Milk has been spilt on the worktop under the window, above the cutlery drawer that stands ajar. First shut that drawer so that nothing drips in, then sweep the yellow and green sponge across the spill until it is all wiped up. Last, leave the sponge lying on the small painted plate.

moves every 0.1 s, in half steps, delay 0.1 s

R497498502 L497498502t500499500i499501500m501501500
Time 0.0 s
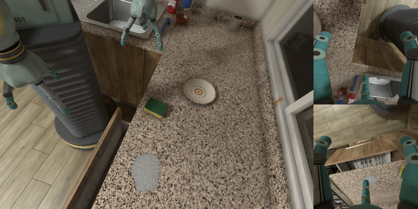C556 R428599317500600500588500547142t500418647i571541647m429541647e361552298 L497590388500600500412500453142t500582647i571459647m429459647e504512456

R497504499501500497500 L497498502498498501500t500491500i492505500m508505500
R497514499502502496500 L499500506494494502500t500488500i490506500m510506500
R497526499504502492500 L500502507488486503500t500489500i490505500m510505500
R497536499505504489500 L501504509480478506500t500492500i490505500m509505500
R496546498505504487500 L501506509475472510500t500494500i490505500m510505500
R498558497508506483500 L503506508472466512500t500495500i492505500m509505500
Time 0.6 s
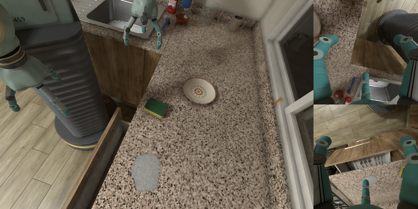C556 R428604317504600502589496546142t500418647i571541647m429541647e359558297 L497591389498600493416494446117t500567647i557467647m443467647e506518463

R498568497508506480500 L504508507469464511500t500495500i497502500m503502500
R497576495509508477500 L504510507469462511500t500493500i498502500m502502500
R497582495510508476500 L502512503470462513500t500495501i487508500m512507500
R497586495509508474500 L502514499470462513500t500501500i499501500m501501500
R499588496511508473500 L500516493472462512500t500498500i496502500m504502500
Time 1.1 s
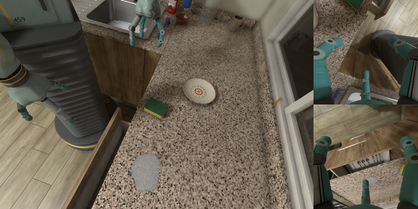C556 R429618316517598507589481541142t500418647i571541647m429541647e350575295 L499593389494596472432475431094t500559647i546474647m454473647e509536477

R499588496511508473500 L501516490473460513500t500499499i505497499m495497499
R498588494512508475500 L500518486473460513500
R498588494510508476500 L503518483474458515500m497498500
R497588495510508476500 L504522481477458516500i502499500
R497588495509508474500 L506524477480458516500
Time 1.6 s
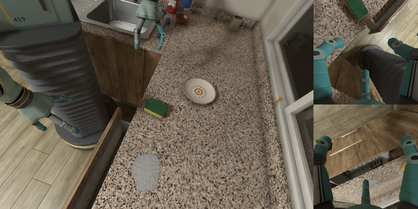C556 R430633315533594513587465535142t500418647i571541647m429541647e342591298 L499596386495589455453458422099t500558647i549472646m450471646e508544483

R498588497511508473500 L507528471481456518500
R498588494511508473500 L508532466483456518500
R498588494511508473500 L511536459486456519500
R498588494510508476500 L512538453489456519500
R501588494510508476500 L512542446493454522500
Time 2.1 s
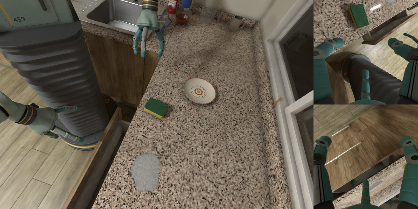C556 R431652314550585518580447527142t500418647i571541647m429541647e330612307 L502603379500582443485444419100t500558647i550471646m450471647e511550482

R504588495509508477500 L514544438496454522500
R508584494508508480500 L513546431500454524500
R513578494506506484500 L516548424501456523500
R514568493504504488500 L516548424504458524500
R517558493 L515548425506460523500
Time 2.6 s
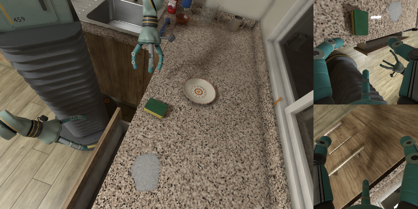C556 R432667313561577520574436520142t500418647i571541647m429541647e327622315 L505611368504582442515442420100t500558647i551471646m450471647e517568470

R517546493501502494500 L512542432508466519500
R517536496 L508532444507472514500
R512526497 L503520462506482508500
L500510478
L497502492501496502500
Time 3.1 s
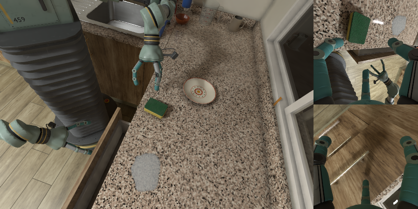C556 R436677312564574520572433519142t500418647i571541647m429541647e331628319 L508619355506585447540450423100t500558647i551471646m450471647e520586452

hold
hold
hold
hold
R497496499
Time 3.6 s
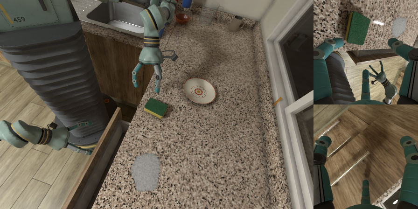C556 R436678312564574520572433519142t500418647i571541647m429541647e331628319 L508620354506585448541450424100t500558647i551471646m450471647e520587451

R496494501 L496496501
L494494502
hold
hold
hold
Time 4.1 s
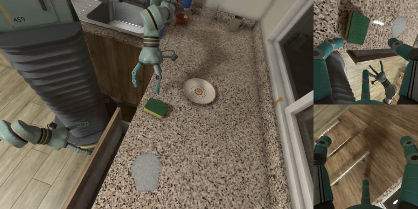C556 R436677312564574520572433519142t500418647i571541647m429541647e331628319 L507620354506585448541450424100t500558647i551471646m450471647e520587451

R500496500
R509496496
R526496492
R546498486 L498498501
R563498482
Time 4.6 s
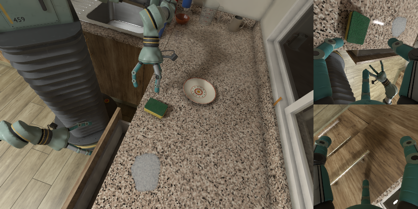C556 R438677311564574520572433519142t500418647i571541647m429541647e334627318 L507619354506585448541450424100t500558647i551471646m450471647e520587451

R576496477
R589498474m496503498
R593498473m495504498
R591498475m494505497
R584498477m493505497
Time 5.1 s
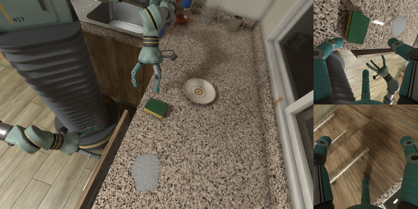C556 R453677306565574519572433518142t500418647i571541647m433538648e351625318 L507620354506585448541450424100t500558647i551471646m450471647e520587451

R571496481m492505497
R556496484m492505496
R544496487m492505496
R535494488m492505496
R532494490m492506496
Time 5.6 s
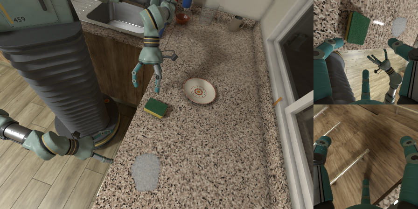C556 R465678302564574520572433518142t500418647i571541647m431540647e364622319 L508620354506585448541450424100t500558647i551471646m450471647e520587451

R529494490m492505496
R526496492
R524496496m494505496
Rm492508495
hold
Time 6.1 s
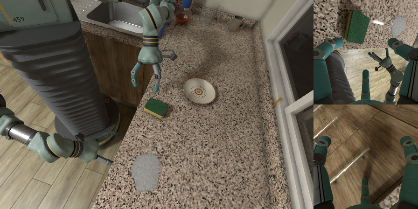C556 R468677300565574518572432518142t500418647i571541647m433535648e368620320 L507619354506585447541450424100t500558647i551471646m450471647e520587451

Rm488513494
R512498504m486514493 L501498502
Rm485516492
Rm483518490
R510496508m482519489
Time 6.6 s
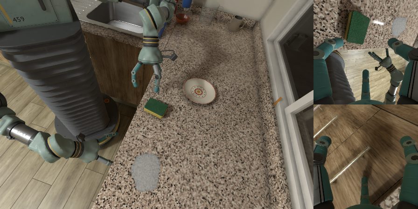C556 R469677300565574518572432517142t500418647i571541647m435533650e369620320 L507619354506585448541450424100t500558647i551471646m450471647e520587451

R503494512502492503500m481520488 L502502499499494498500
R491492518501490504500m480522487 L502506496501488497500
R461486524m481522486 L502510492500478493500
R426478526m483521486 L501512490501470490500
R392468515500494500500m487517488 L498512489501464487500
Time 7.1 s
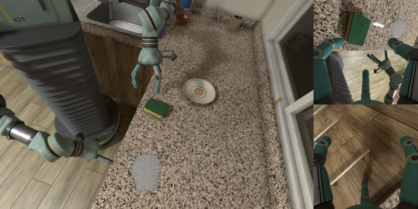C556 R466677302563575520573434518142t500418647i571541647m424545644e363621318 L508621353511585448546449427100t500558647i551471646m450471647e520588449

R369466502m500501500 L497512488501460487500
R374462488m510489508 L495510486502462489500e506504448
R392462479m513486510 L494508484501468490500e509480448
R411466476m510489507 L499508488501472490500e516446456
R420468474 L501510490500474493500e518420454
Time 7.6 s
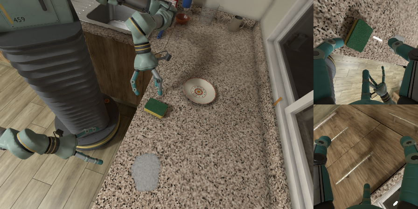C556 R445671301563575521572434519142t500418647i571541647m425545644e340621313 L508624351529584454558446439100t500558647i551471646m450471647e521587439

R424470474 L503510493500474493500e518406454
R423468472 L499510496500476493500e512398446
R421468472 L499510496502474492500e509400441
R414466469 L500512493502472492500
R409462465 L506516491503466491500e491392405
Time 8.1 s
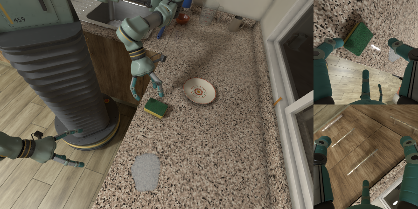C556 R430665296563575521572434520142t500418647i571541647m429541646e326617311 L509626349541582460565443449100t500558647i551471646m450471647e524569430

R416464468 L511526488502464489500e483404396
R426470473 L520538484504462488500e476424389
R447478483 L529554483502470489500e477464409
L538564481e482490435
Re495488496 L536564485499490496500e489508455
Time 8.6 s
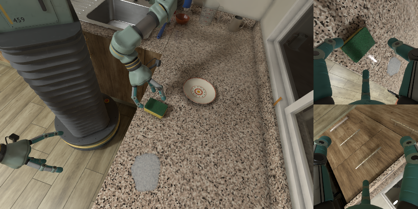C556 R416660290563575521572434520142t500418647i571541647m429541646e316614310 L512632346553580470570439462100t500558647i551471646m450471647e521557414

L531558489e494518470
L522538493e495512479
L511522498e498510489
hold
hold
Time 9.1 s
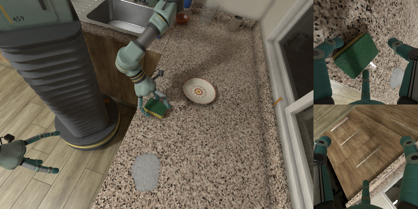C556 R415659290563575521572434520142t500418647i571541647m429541646e315612310 L518642343556578473570438466100t500558647i551471646m450471647e519558408

hold
hold
hold
hold
R499498503
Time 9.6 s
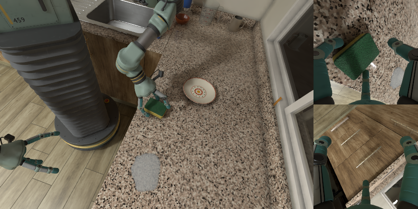C556 R415659290563575521572434520142t500418647i571541647m429541646e315612310 L518642343555579473570438465100t500558647i551471646m450471647e519558408

L499498503
hold
R499498503
hold
R499498503
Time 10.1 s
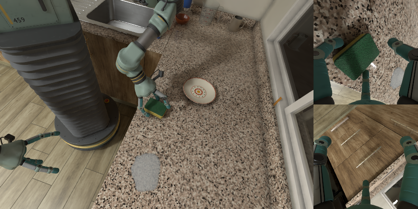C556 R415659290563575521572434520142t500418647i571541647m429541646e315612310 L518643344556579473570438465100t500558647i551471646m450471647e519558408

hold
hold
Lt500493500i495503500m505503500
Lt500487500i489506500m510506500
Li489506500m510506500
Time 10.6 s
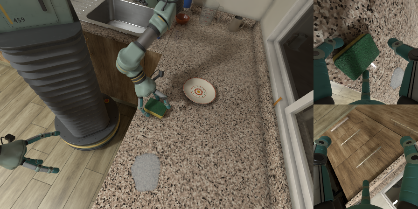C556 R415660290563575521572434520142t500418647i571541647m429541646e315612310 L518643344556579473570438465098t500557647i550471646m451471647e519558408

Li489506500m510506500
Lt500492500i490506500m510506500
Lt500489500i490506500m510506500
Lt500489500i491505500m510505500
Lt500494499i490505498m510505498
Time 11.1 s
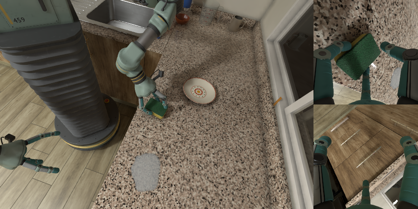C556 R415660290563575521572434520142t500418647i571541647m429541646e315612310 L518643344556579473570438465063t500538647i535481647m464481647e519558408

Lt500499500i498500500m503500499
Lt500496499i494502498m507503498
Lt500484495i479510492m522511492
Lt500499501i495501500m505501500
Lt500491497i484507495m516507495
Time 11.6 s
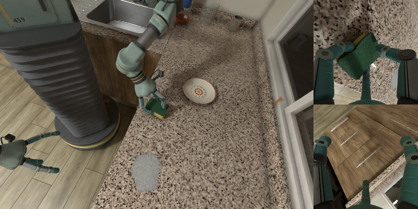C556 R415660290563575521572434520142t500418647i571541647m429541646e315612310 L518643344556579473570438465049t500529645i530485646m470485646e519558408

Lt500508503i501496502m498495502
L500492500500502500500
L498480494500504500500i501495501m499494501
L497464485500510500500i498497500
L498446468500518500500t500501500i496498500
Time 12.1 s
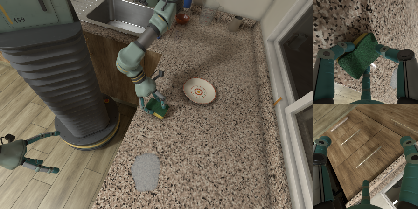C556 R415660290563575521572434520142t500418647i571541647m429541646e315612310 L518642343555579472570438465054t500532647i532483647m468483647e519558409

L500438447500524500500i495499500m505500499
L508444420500530500500i494500499m506501499
L517458400500534500500i493501499e488488467
L525474384500536500500i493502499m507502499e485498457
L530488376500536500500i492503498m508502498e483506449
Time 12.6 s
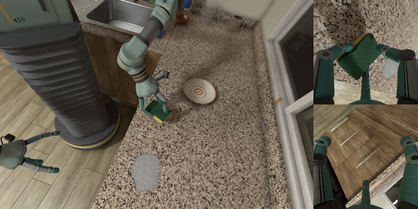C556 R415659290563575521572434520142t500418647i571541647m429541646e315612310 L519632330549579463563438453055t500533647i532481648m468481647e518553406

L529500374500536500500m508503498e480522441
L528510377498536501500i492503498e476530436
L525520387497534499500m508503498e475534437
L521526402497530499500e474540440
L515526422499524498500i493503498
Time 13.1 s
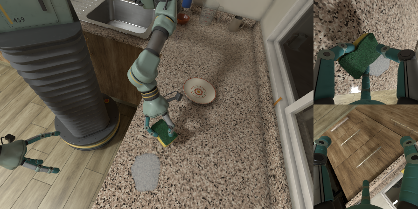C556 R415660290563575521572434520142t500418647i571541647m429541646e315612310 L524634306539579453550439439052t500533647i530483647m470483647e514558395

L509524446499518498500m508502499
L506514469i492502498
hold
Lm507501498
L498498501
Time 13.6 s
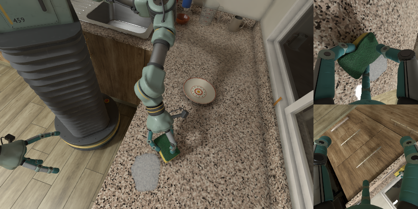C556 R415660290563575521572434520142t500418647i571541647m429541646e315612310 L526638296535579449544438435050t500533647i529484647m471484647e512562391

hold
hold
L491512501i492501498
L483526500
L467538491
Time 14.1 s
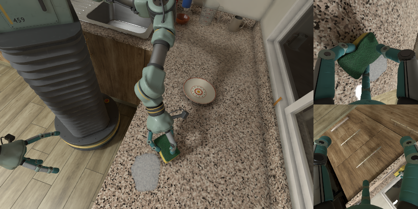C556 R415660290563575521572434520142t500418647i571541647m429541646e315612310 L526638296535579449544438435049t500533647i529484647m472484646e512562391

L451538480m506500498
L437528468i492500498
L426514458
L421504454m506500499e456510438
L418502449e450506437
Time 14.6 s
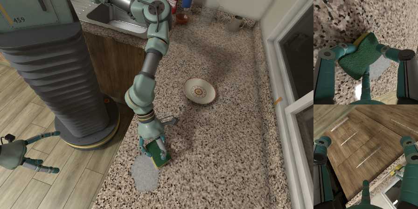C556 R415660290563575521572434520142t500418647i571541647m429541646e315612310 L516644291535579449544438435049t500533647i528484646m472484646e506566382

L418500449m505499500e448506436
L418500447e444508439
L419500448i493499499e441510438
L421498447
L426498444
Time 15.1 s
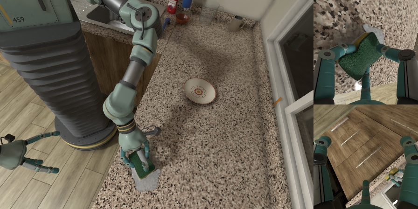C556 R415659290563575521572434520142t500418647i571541647m429541646e315612310 L500645280535579449544438435049t500533647i528484646m472484647e496567371

L439498438i493499499m505499499
L469498429
L505500425
L535498426
L555498434
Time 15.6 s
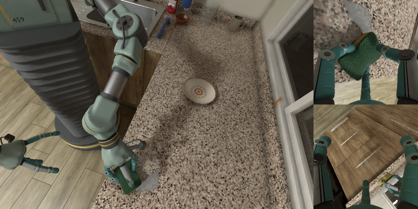C556 R415660290563575521572434520142t500418647i571541647m429541646e315612310 L492645269535579449544439434050t500533647i528483646m471483647e486570362

L570498465
L581500498
L588498530i494500499
L588498549
L588498559m507500499
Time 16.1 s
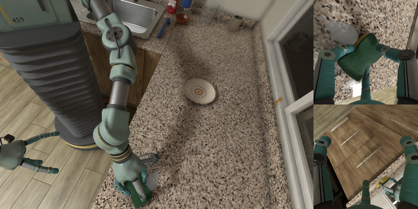C556 R415660290563575521572434520142t500418647i571541647m429541646e315612310 L504645261535579449544439434050t500533647i527483646m470483647e481576359

L587498562i495500499
L586498563500500500500m508500499
L586498563i496500500
L586498563
L583496562
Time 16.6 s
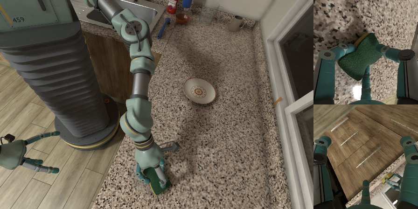C556 R415660290563575521572434520142t500418647i571541647m429541646e315612310 L519645271534579449544438435050t500533647i528483646m470484647e493575368

L574480556i495501499m509499498
L561460548i495501499
L548438542
L534426543
L530434555i494501498m507502498
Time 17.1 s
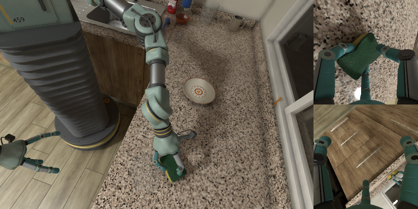C556 R415660290563575521572434520142t500418647i571541647m429541646e315612310 L534639281534579449544439435051t500533647i529483647m472482647e504570379

L529450568e545460559
L528468570e539472558
L524482564m507502499e531480549
L515490543m506503499
L507494524
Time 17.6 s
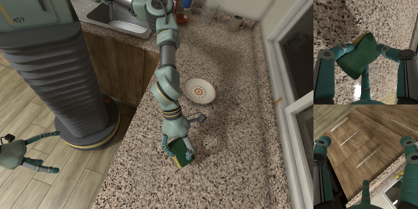C556 R415660290563575521572434520142t500418647i571541647m429541646e315612310 L539632291535579449544438435051t500533647i529483647m472482646e511564389

Li493502498
hold
hold
hold
L505496518
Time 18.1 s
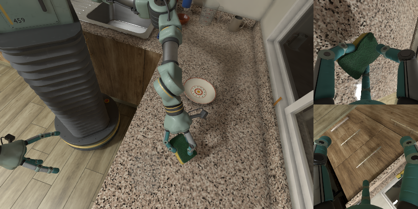C556 R415660290563575521572434520142t500418647i571541647m429541646e315612310 L540631294534579449544439434050t500533647i529484647m472484647e512563392

L512494535
L524494564i493501498
L532494587
L542492609m506501498
L547492623
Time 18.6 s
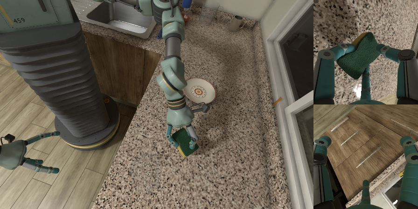C556 R415660290563575521572434520142t500418647i571541647m429541646e315612310 L543631301535579449544438435050t500533647i529484646m472484647e516562399

L550492631
L550494635i493501499
L552492634e521494616
L550492635
L549494633
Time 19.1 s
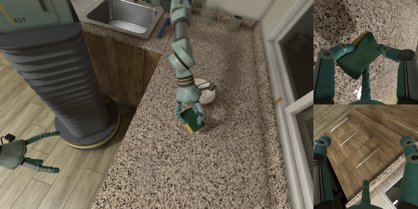C556 R415660290563575521572434520142t500418647i571541647m429541646e315613310 L554630328535579449544438435050t500533647i529484647m471484646e523561427

L549492633
L551492632
L552492634
L551494632
L550498631
